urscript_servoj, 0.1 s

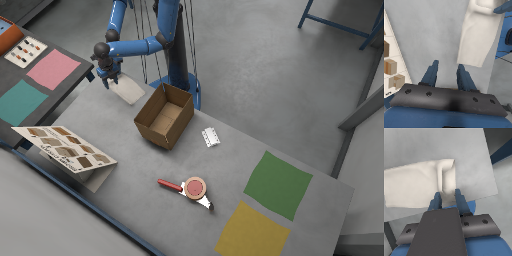R joints -23 -31 110 -8 -56 36, 307 -145 40, 40 5 -91, -13 -98 -11, 36. L joints -30 7 106 -2 -103 104, 456 6 189, 17 -6 -98, -95 26 -18, 46. Torso joints 827. Base. Camera 864 823 1239, -34 -26 -90, -52 85 -5
servoj([-0.4095, -0.5408, 1.9212, -0.1361, -0.9833, 0.6213]) # right
rq_move(158) # right
servoj([-0.5245, 0.1300, 1.8500, -0.0314, -1.7980, 1.8182]) # left
rq_move(131) # left
set_torso([0.827])
set_base([0.000, 0.000, 0.0000])

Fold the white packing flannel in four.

servoj([-0.4492, -0.5591, 1.9158, -0.2018, -0.9401, 0.7012]) # right
rq_move(166) # right
servoj([-0.5835, 0.1892, 1.7117, 0.0195, -1.7840, 1.8886]) # left
rq_move(139) # left
set_base([0.000, 0.000, -0.0003])
